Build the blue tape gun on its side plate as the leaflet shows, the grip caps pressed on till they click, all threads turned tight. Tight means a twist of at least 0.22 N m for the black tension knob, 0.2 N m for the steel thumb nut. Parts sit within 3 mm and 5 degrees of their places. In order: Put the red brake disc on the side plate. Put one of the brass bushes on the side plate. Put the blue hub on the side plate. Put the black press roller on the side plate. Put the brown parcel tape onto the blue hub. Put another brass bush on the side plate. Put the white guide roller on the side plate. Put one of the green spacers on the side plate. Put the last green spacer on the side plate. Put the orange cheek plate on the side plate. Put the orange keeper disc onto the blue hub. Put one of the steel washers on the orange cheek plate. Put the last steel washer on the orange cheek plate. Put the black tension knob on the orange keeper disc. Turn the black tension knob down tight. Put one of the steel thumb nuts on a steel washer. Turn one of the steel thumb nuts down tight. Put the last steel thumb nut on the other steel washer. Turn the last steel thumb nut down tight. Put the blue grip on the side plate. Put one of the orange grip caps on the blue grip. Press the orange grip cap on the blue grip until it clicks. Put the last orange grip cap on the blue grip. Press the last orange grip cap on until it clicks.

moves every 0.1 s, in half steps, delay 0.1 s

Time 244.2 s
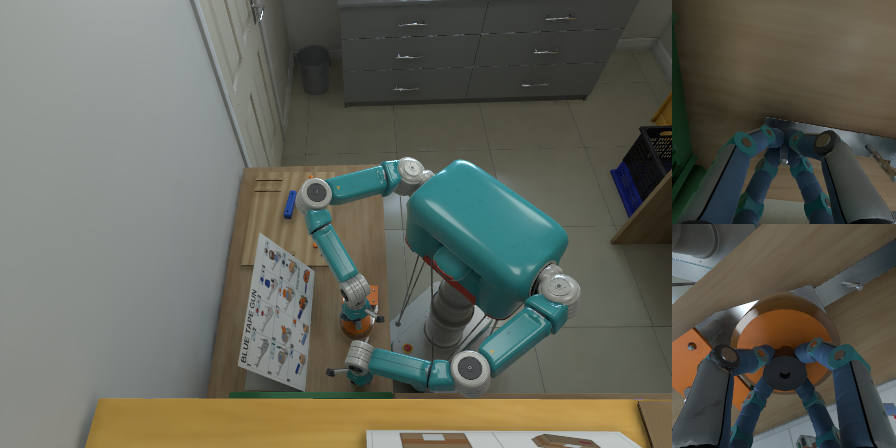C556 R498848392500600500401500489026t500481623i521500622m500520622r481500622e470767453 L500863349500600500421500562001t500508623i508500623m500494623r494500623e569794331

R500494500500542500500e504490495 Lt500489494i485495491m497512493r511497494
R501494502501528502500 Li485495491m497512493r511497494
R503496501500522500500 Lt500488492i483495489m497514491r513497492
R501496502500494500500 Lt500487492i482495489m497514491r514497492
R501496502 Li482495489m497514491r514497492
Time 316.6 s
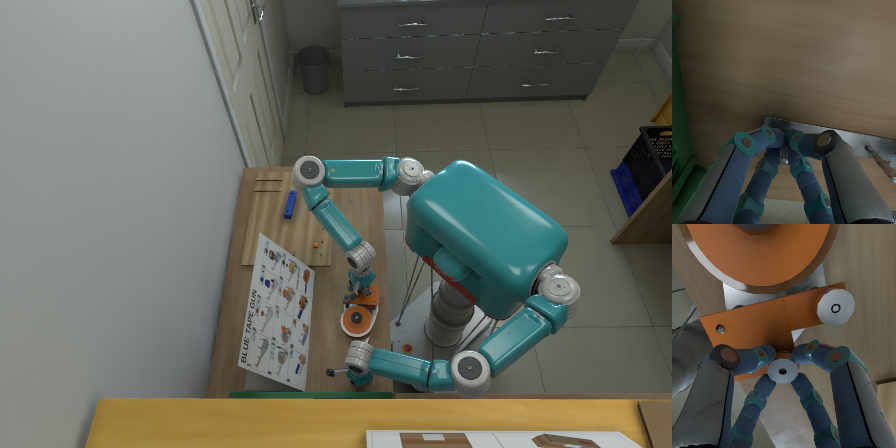C556 R503849419500600500456500590024t500481623i519500623m500518623r480500623e465765473 L500863349500600500421500562001t500508623i508500623m500494623r494500623e569794331

R500498500500578500500t500499500i495500500m500499500r505500500 Li484496490m497512493r512497493
R500498500501606502500t500502499i497500499m500497499r502500499 Li484496490m497512493r512497493
R501498502501616502500t500507497i492500496m500490495r509500496e501500497 Li484496490m497512493r512497493
R501498502501616502500t500511495i486500492m500484492r514500492 Li484496490m497512493r512497493
R503496501500618500500i486500492r515500492 Li484496490m497512493r512497493
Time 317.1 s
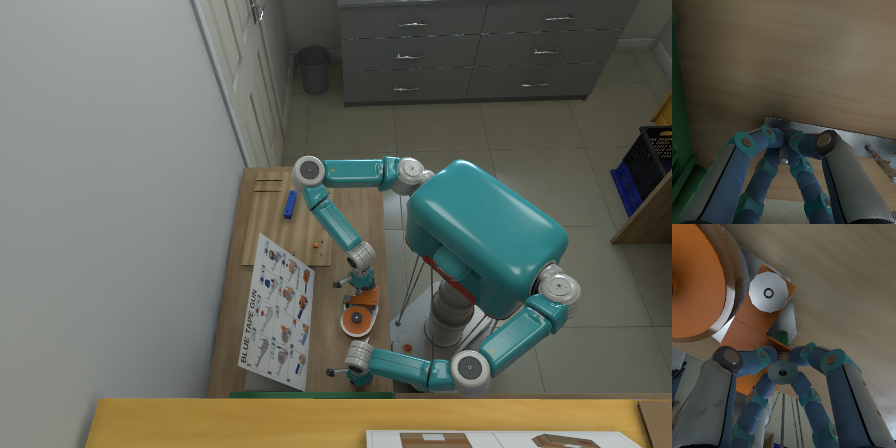C556 R503849419500600500538500593020t500483623i516500623m500517623r482500623e465765473 L500863349500600500421500562001t500508623i508500623m500494623r494500623e569794332

R502496499500618500500r514500493 Li484496490m497512493r512497493
R500496500501618502500m500485492e500498500 Li484496490m497512493r512497493
R500496500501618502500t500510495i486500492m500484491r515500492 Li484496490m497512493r512497493
R502496499501618502500t500511495i485500492m500483491r516500492 Li484496490m497512493r512497493
R502496499501618502500 Li484496490m497512493r512497493
